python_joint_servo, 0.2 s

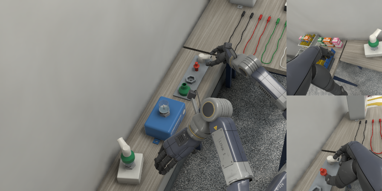R joints -66 25 86 111 -43 -50 84, 525 -342 94, 81 -1 -59, -1 -100 0, 31, tips 15 15 124, 15 78 125, 6 43 74, -10 40 66, -22 39 59. L joints 56 97 -66 110 65 -106 86, 481 271 275, 7 -4 -100, -77 -63 -3, 96, tips 15 12 123, 21 -106 124, 4 -106 125, -13 -107 122, -28 -104 102. Torso joints 584. Base. Camera 185 1020 1497, 29 -59 -75, -94 -33 -11
right.servo_j([-1.157, 0.445, 1.500, 1.936, -0.754, -0.880, 1.460])
right.gripper.move(0.031)
right.move_thumb(0.015, 0.015, 0.124)
right.move_index(0.015, 0.078, 0.125)
right.move_middle(0.006, 0.043, 0.074)
right.move_ring(-0.010, 0.040, 0.066)
right.move_little(-0.022, 0.039, 0.059)
left.servo_j([0.981, 1.693, -1.156, 1.915, 1.129, -1.850, 1.494])
left.gripper.move(0.096)
left.move_thumb(0.015, 0.012, 0.123)
left.move_index(0.021, -0.106, 0.124)
left.move_middle(0.004, -0.106, 0.125)
left.move_ring(-0.013, -0.107, 0.122)
left.move_little(-0.028, -0.104, 0.102)
torso.move(0.584)
base.move(0.000, 0.000, 0.000)

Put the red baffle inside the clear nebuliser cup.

right.servo_j([-1.134, 0.457, 1.485, 1.900, -0.772, -0.856, 1.473])
right.gripper.move(0.024)
right.move_thumb(0.015, 0.023, 0.124)
right.move_index(0.015, 0.070, 0.125)
